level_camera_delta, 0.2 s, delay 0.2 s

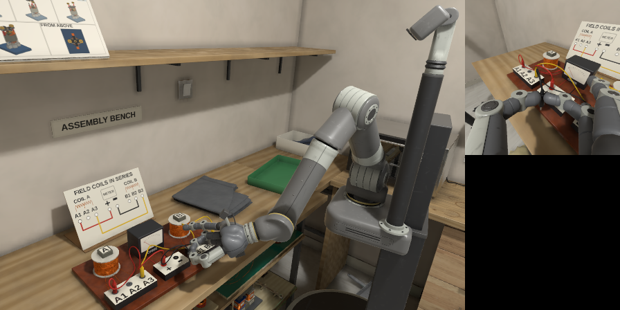R -93 632 826, -93 36 -6, -6 1 100, 4, tips 0 -15 159, 30 93 177, 0 12 161, -30 93 177. Base. Camera 743, 2 36 93, 100 -5 0

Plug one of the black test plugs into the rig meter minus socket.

R493501507501500503496t500508495i500501499m500487492r500502499 B500500500
